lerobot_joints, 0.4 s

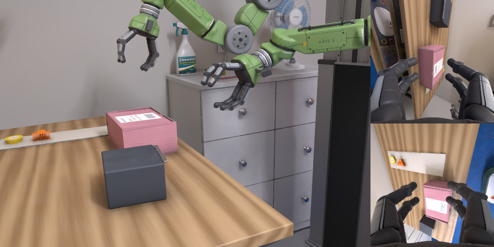R joints 18 16 8 108 131 140 -63, 562 -330 220, 40 -4 -92, -91 11 -40, 60, tips 18 -38 147, 18 38 146, -18 38 146, -18 -37 146. L joints -57 -52 75 61 105 61 58, 445 -54 141, 88 -11 -47, 47 -5 88, 59, tips 18 38 146, 18 -38 147, -18 -38 147, -18 38 146. Torso joints 805. Base. Camera 959 686 310, -47 -84 -27, -86 50 -5
{"right_j1.pos": 17.8, "right_j2.pos": 16.4, "right_j3.pos": 8.0, "right_j4.pos": 108.0, "right_j5.pos": 130.9, "right_j6.pos": 140.3, "right_j7.pos": -62.6, "right_grip.pos": 48, "right_thumb_x.pos": 18.3, "right_thumb_y.pos": -38.1, "right_thumb_z.pos": 146.8, "right_index_x.pos": 18.4, "right_index_y.pos": 38.3, "right_index_z.pos": 146.3, "right_middle_x.pos": -18.4, "right_middle_y.pos": 38.1, "right_middle_z.pos": 146.5, "right_ring_x.pos": -18.4, "right_ring_y.pos": -37.5, "right_ring_z.pos": 146.5, "left_j1.pos": -57.2, "left_j2.pos": -52.1, "left_j3.pos": 75.0, "left_j4.pos": 61.3, "left_j5.pos": 104.8, "left_j6.pos": 61.1, "left_j7.pos": 58.4, "left_grip.pos": 47, "left_thumb_x.pos": 18.4, "left_thumb_y.pos": 37.7, "left_thumb_z.pos": 146.3, "left_index_x.pos": 18.4, "left_index_y.pos": -37.6, "left_index_z.pos": 146.7, "left_middle_x.pos": -18.4, "left_middle_y.pos": -37.5, "left_middle_z.pos": 146.9, "left_ring_x.pos": -18.4, "left_ring_y.pos": 37.8, "left_ring_z.pos": 146.5, "t1.pos": 804.6, "forward.pos": 0.0, "left.pos": 0.0, "turn_left.pos": 0.0}

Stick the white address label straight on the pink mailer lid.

{"right_j1.pos": 18.1, "right_j2.pos": 16.4, "right_j3.pos": 8.3, "right_j4.pos": 108.0, "right_j5.pos": 130.5, "right_j6.pos": 140.7, "right_j7.pos": -63.2, "right_grip.pos": 49, "right_thumb_x.pos": 18.3, "right_thumb_y.pos": -38.4, "right_thumb_z.pos": 146.8, "right_index_x.pos": 18.4, "right_index_y.pos": 38.4, "right_index_z.pos": 146.3, "right_middle_x.pos": -18.4, "right_middle_y.pos": 38.2, "right_middle_z.pos": 146.4, "right_ring_x.pos": -18.4, "right_ring_y.pos": -38.5, "right_ring_z.pos": 146.4, "left_j1.pos": -57.2, "left_j2.pos": -52.7, "left_j3.pos": 75.1, "left_j4.pos": 61.8, "left_j5.pos": 104.6, "left_j6.pos": 61.4, "left_j7.pos": 58.2, "left_grip.pos": 47, "left_thumb_x.pos": 18.4, "left_thumb_y.pos": 38.0, "left_thumb_z.pos": 146.3, "left_index_x.pos": 18.4, "left_index_y.pos": -38.0, "left_index_z.pos": 146.7, "left_middle_x.pos": -18.4, "left_middle_y.pos": -37.9, "left_middle_z.pos": 146.9, "left_ring_x.pos": -18.4, "left_ring_y.pos": 38.2, "left_ring_z.pos": 146.5, "t1.pos": 804.8, "forward.pos": -0.2, "left.pos": 0.1, "turn_left.pos": 0.0}
